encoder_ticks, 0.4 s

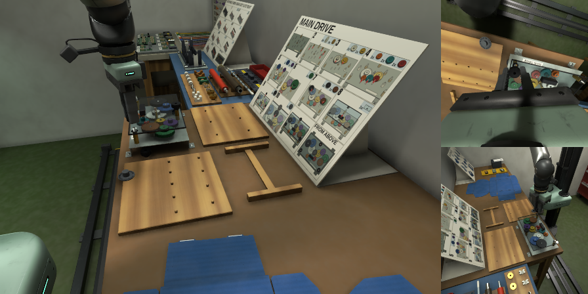R joints -7 29 63 107 -30 62 -117, 297 386 105, 0 0 -100, -33 94 0, 24. Torso joints 396. Base. Camera 365 -201 362, 19 83 -53, 97 -23 -2
1965,2381,2769,3270,1710,2754,719,24,396,0,0,2048

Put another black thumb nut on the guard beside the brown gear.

1971,2387,2782,3272,1698,2752,674,21,396,0,0,2048
